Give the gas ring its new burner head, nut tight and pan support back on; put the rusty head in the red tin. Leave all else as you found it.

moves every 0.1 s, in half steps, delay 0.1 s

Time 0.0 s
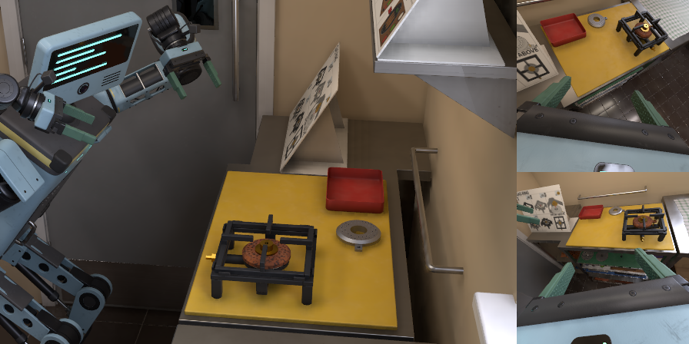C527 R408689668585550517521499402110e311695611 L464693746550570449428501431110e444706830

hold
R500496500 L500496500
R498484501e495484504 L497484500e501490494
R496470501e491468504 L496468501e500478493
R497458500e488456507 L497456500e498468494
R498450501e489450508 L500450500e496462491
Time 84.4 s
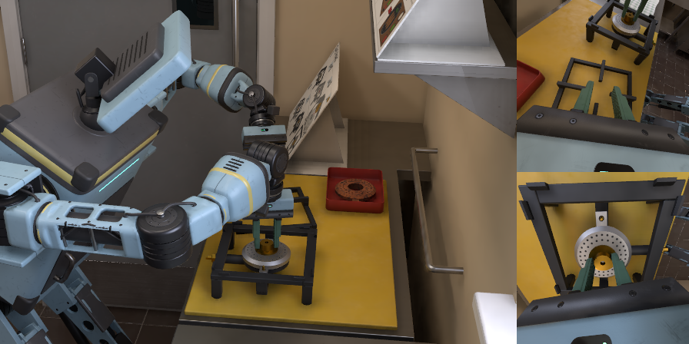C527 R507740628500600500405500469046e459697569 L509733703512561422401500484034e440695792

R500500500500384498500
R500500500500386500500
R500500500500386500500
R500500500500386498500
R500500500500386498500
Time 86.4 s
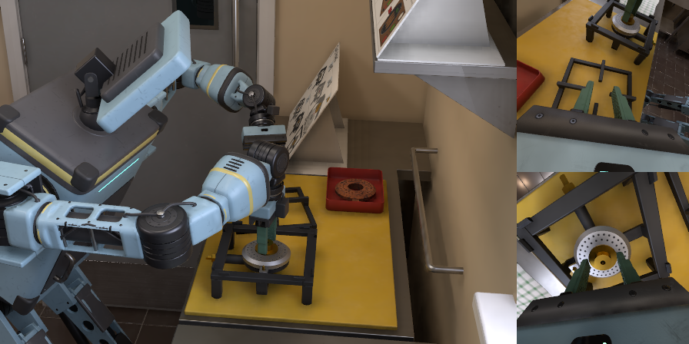C527 R507740628500600500512500599049e459696569 L509733703512561422401500484034e440695792

R500500500500388500460
R500500500500424498460
R500502500500472500460
R500502500500532500500
R500502500500584500500
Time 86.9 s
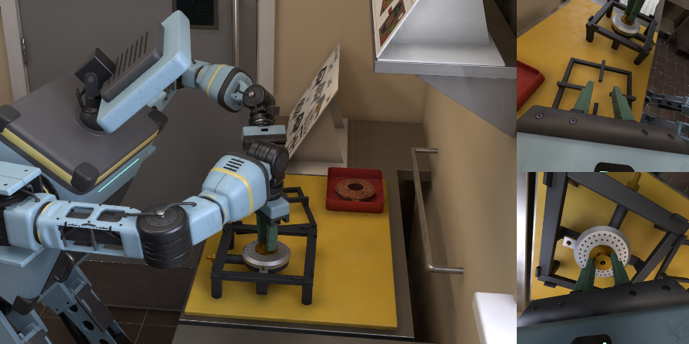C527 R507740628500600500452500588028e459697569 L509733703512561422401500484034e440695792

R500502500500608502500
R500502500500614502500
R500502500500614502500
R500502500502614502500
R500502500502614502500
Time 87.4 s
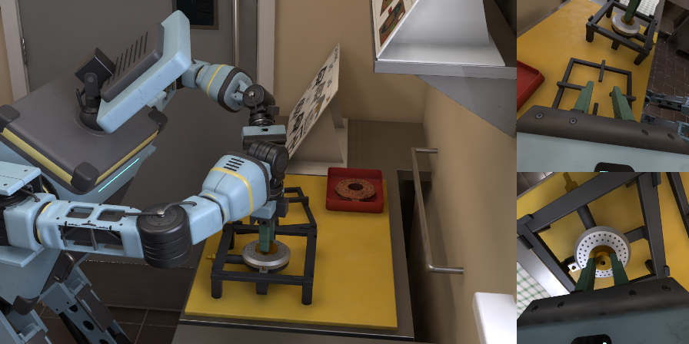C527 R507740628500600500548500588027e459697569 L509733703512561422401500484034e440695792

R500502500502614502500
R500502500502614502500
R500502500500616502500
R500502500500616502500
R500504500500614502500
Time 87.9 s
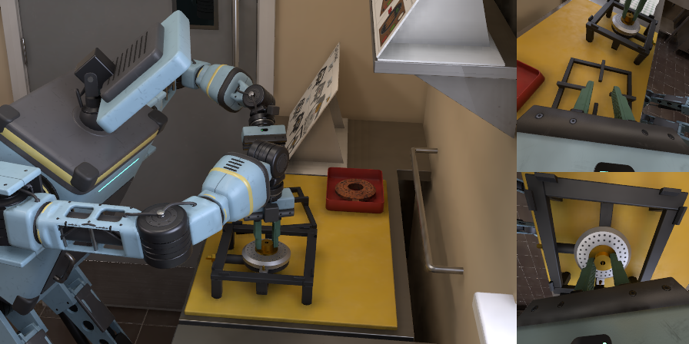C527 R507740628500600500600500500027e459697569 L509733703512561422401500484034e440695792

R500504500502614502500
R500504500502614502500
R500504500502614502500
R500504500502614502500
R500504500502614502500
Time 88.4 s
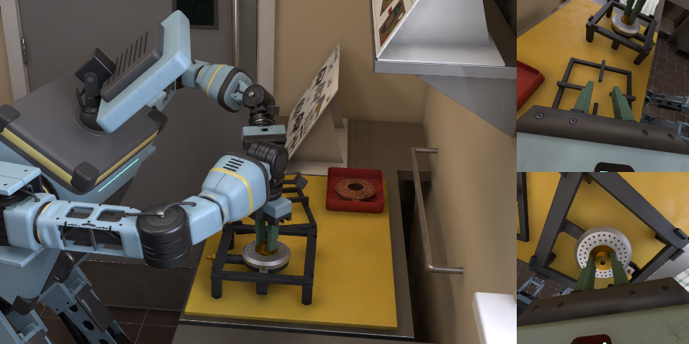C527 R507740628500600500548499412027e459697569 L509733703512561422401500484034e440695792

R500504500502614502500
R500504500502614502500
R500504500502616502500
R500504500502616502500
R500504500502614502500
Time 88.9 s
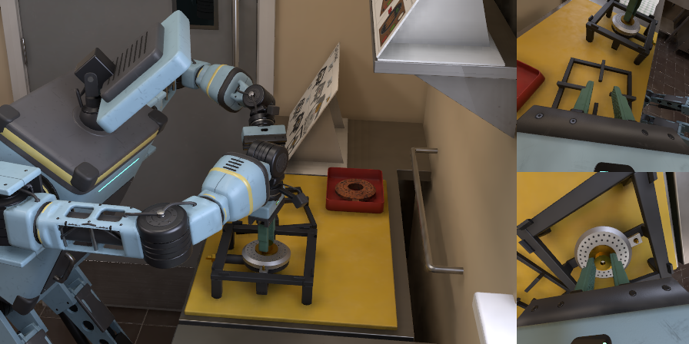C527 R507740628500600499446500416027e459697569 L509733703512561422401500484034e440695792

R500504500502614500500
R500504500502614500500
R500504500502614500500
R500504500502584500500
R498504500502538500500
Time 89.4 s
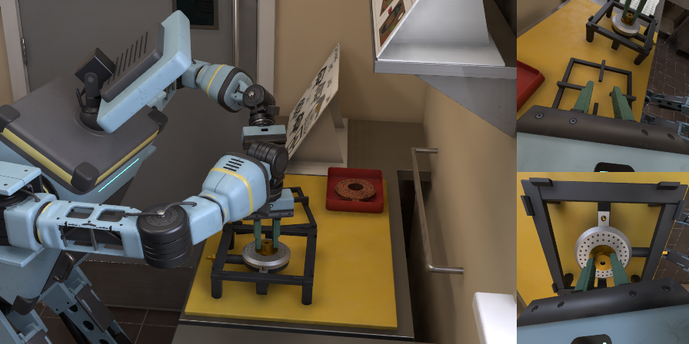C527 R507741628500600499400500504027e459697569 L509733703512561422401500484034e440695792

R498504500502510500500
hold
R498504500500500500522
hold
R500500500502498500500
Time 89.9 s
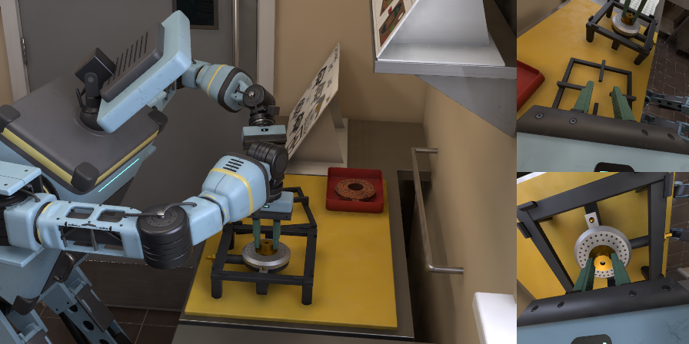C527 R507741628500600499401500513044e459697569 L509733703512561422401500484034e440695792

R502496500502468500500
R502498500500424500500
R500498500500396500500
R500500500500388498500
R500500500500386498500
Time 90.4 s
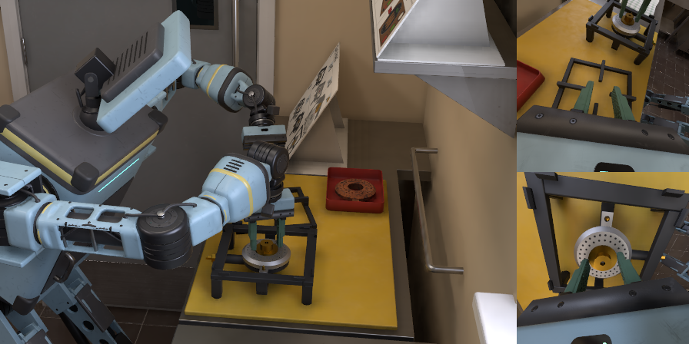C527 R507741628500600500410500457049e459697569 L509733703512561422401500484034e440695792

R500500500498386498500
R500500500498386498500
R500500500500386500500
R500500500500386500500
R500500500500384498500
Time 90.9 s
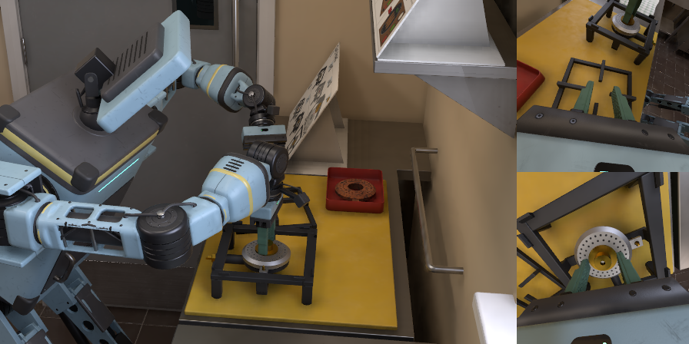C527 R507741628500600500484500401049e459697569 L509733703512561422401500484034e440695792

R500500500500384498500
R500500500500386500500
R500500500500386500500
R500500500500386498500
R500500500500386498500
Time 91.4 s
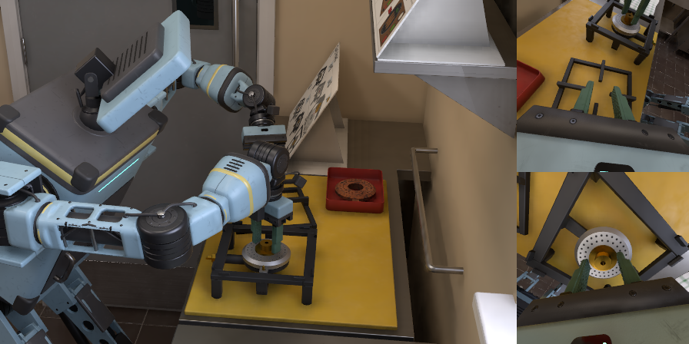C527 R507741628499600500585501448049e459697569 L509733703512561422401500484034e440695792

R500500500500386498500
R502500500498386498500
R502498500498386500500
R500498500500386500500
R500500500500386500500
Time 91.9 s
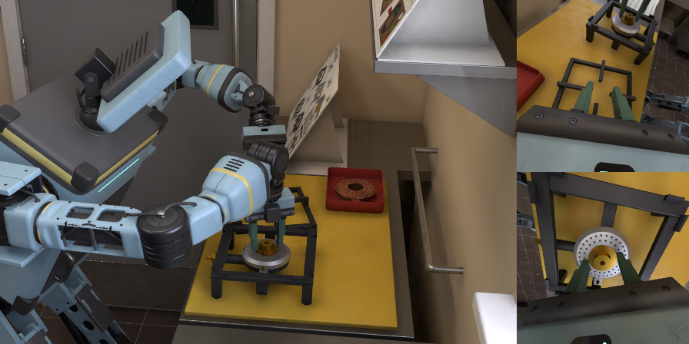C527 R507740628500600500587500549049e459697570 L509733703512561422401500484034e440695792

R500502498500386498500
R500500500500386498500
R500500500500386500500
R500500500498386500500
R500500500498386498500
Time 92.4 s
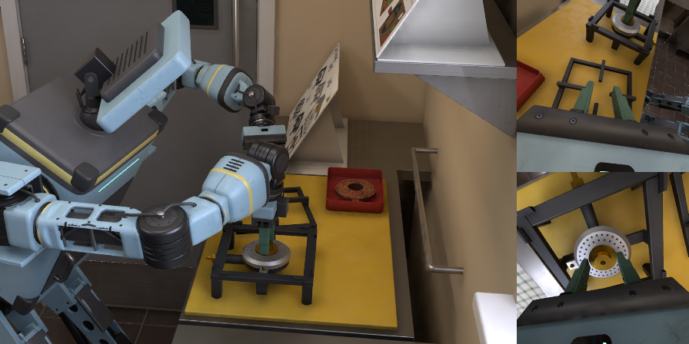C527 R507740628500600500499500600049e459697569 L509733703512561422401500484034e440695792

R500500500500408498460
R500502500500452500460
R500502500500508502460
R500502500500566502470
R500502500500602500500
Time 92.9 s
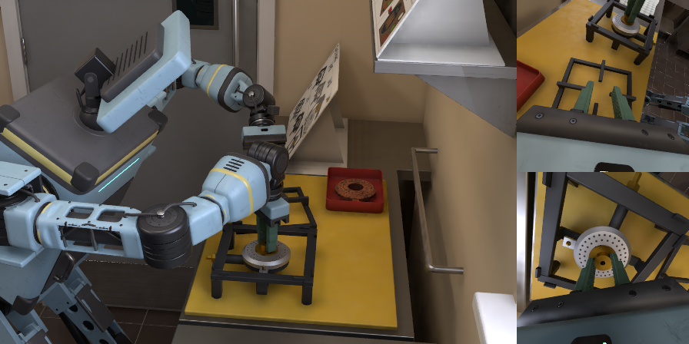C527 R507741628500600500459500591028e459697569 L509733703512561422401500484034e440695792

R500502500500612500500
R500502500500614500500
R500502500502614502500
R500502500502614502500
R500502500502614500500
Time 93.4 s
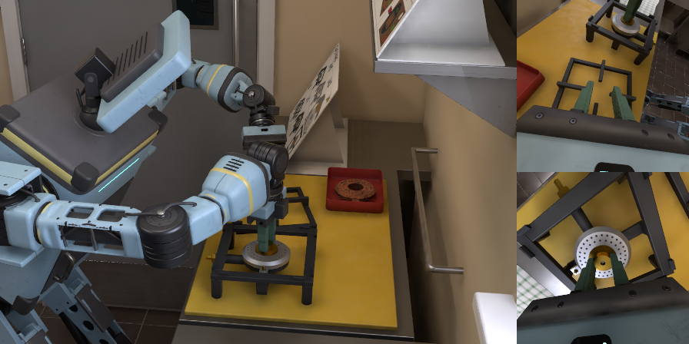C527 R507741628500600500559500581027e459697569 L509733703512561422401500484034e440695792

R500502500502614500500
R500502500502614502500
R500502500502614502500
R500502500502614502500
R500502500502614502500
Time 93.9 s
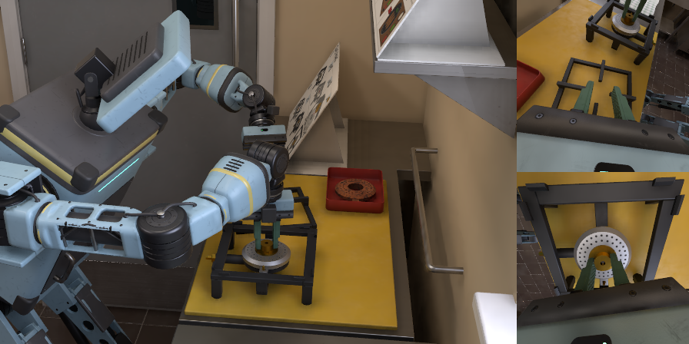C527 R507741628500600500599500488027e459697569 L509733703512561422401500484034e440695792

R500502500502614502500
R500502500502614502500
R500502500502614502500
R500504500502614502500
R500504500502614502500
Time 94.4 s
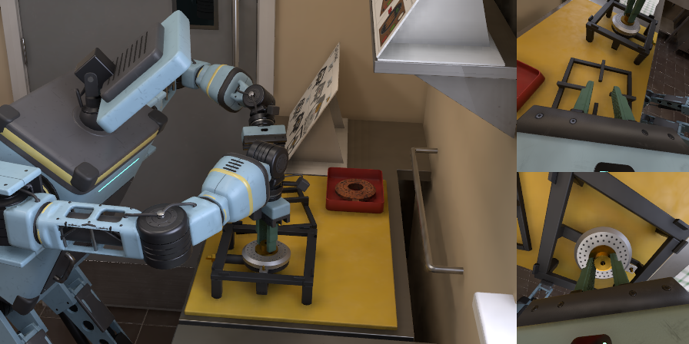C527 R507741628501600500537499407027e459697569 L509733703512561422401500484034e440695792

R500504500502600502500
R500504500502572502500
R500504500502550502500
R500504500502542500500
R500504500502542500500
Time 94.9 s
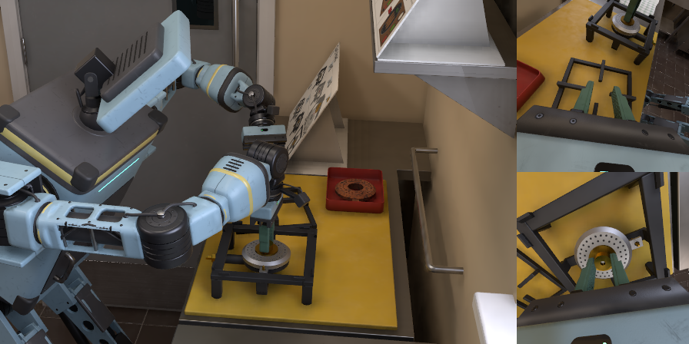C527 R507741628500600499466499406027e459697569 L509733703512561422401500484034e440695792

R500504500502542500500
R500504500502542500500
R500504500502542500500
R500504500502542500500
R500504500502540500500
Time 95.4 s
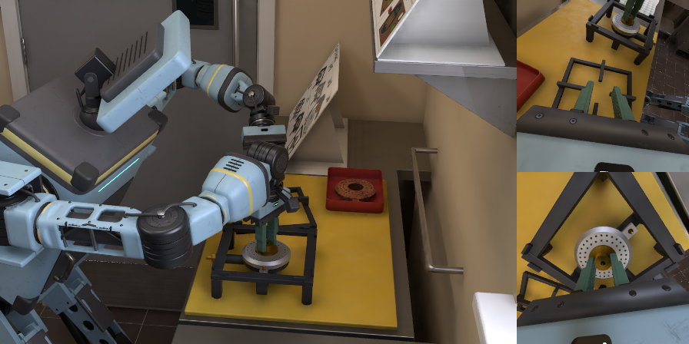C527 R507741628500600499433500426027e459697569 L509733703512561422401500484034e440695792

R500504500502540500500
R500504500502542500500
R500500500500498500500
hold
hold
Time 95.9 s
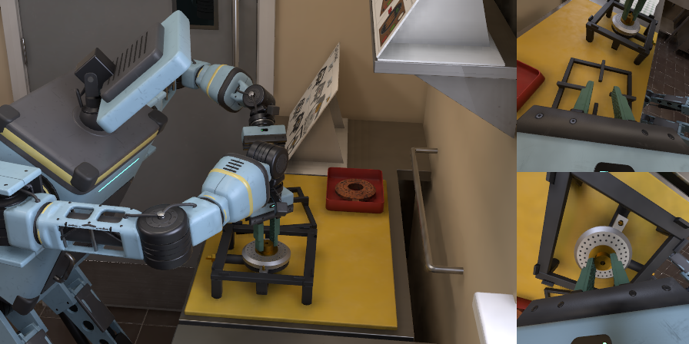C527 R507741628500600500420500441027e459697569 L509733703512561422401500484034e440695792

hold
hold
R500500500500512500500
R500500500500524500500
R500500500500522500500
R500500500500514500500
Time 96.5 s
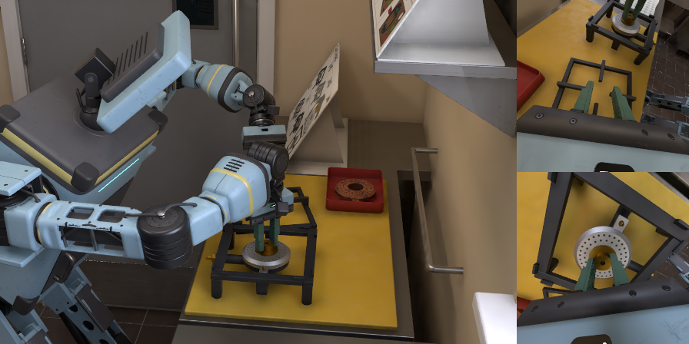C527 R507741628500600499415500447027e459697570 L509733703512561422401500484034e440695792

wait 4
R500500498
hold
hold
R502500498500506500512 L501516490
R500498498 L504532480
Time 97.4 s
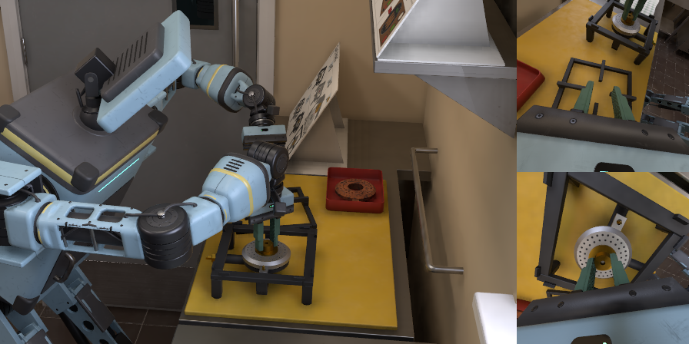C527 R507741628500600499414500448027e459697570 L509733703512561422401500484034e441695792

R500482498500504500500 L504546474
R500462498 L504550472
R503444486504502494500 L502548480
R505440468509500489540 L501540490
R507456442514500479540 L500536496
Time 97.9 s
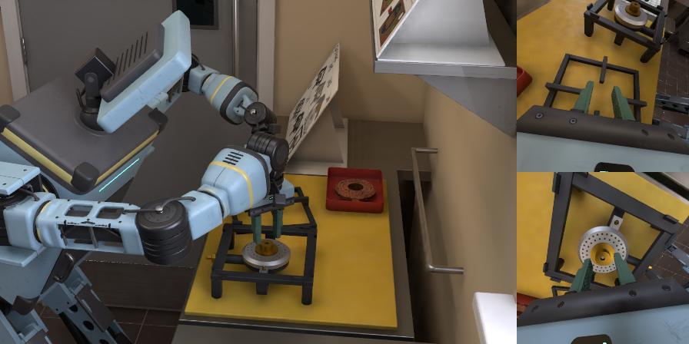C527 R508732626503600501413503451046e457692565 L510745697512561422401499484034e447696790

R510478425516500473540 L500530500
R511490415518500471540 L500518500
R513494417520500472528 L500506500500500500536
R513492417520500472500 L500500500
R511492417518500471500 L500498500
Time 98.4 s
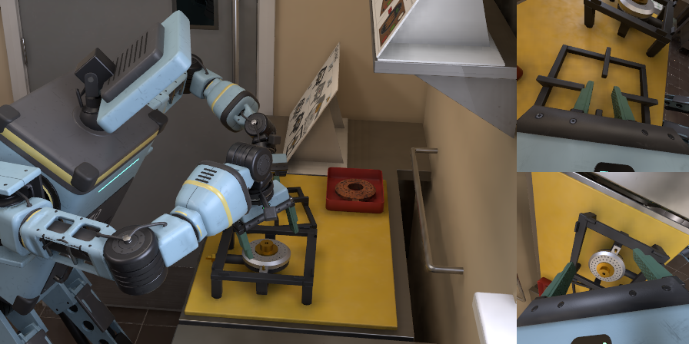C527 R511727605527595518418532453110e443698540 L510751697513561422401500484040e448697790

R509492414519500469500 L498498500
R509492416519500469500
R511490417518500471500
R511490417520500472500
R509490422518500473500
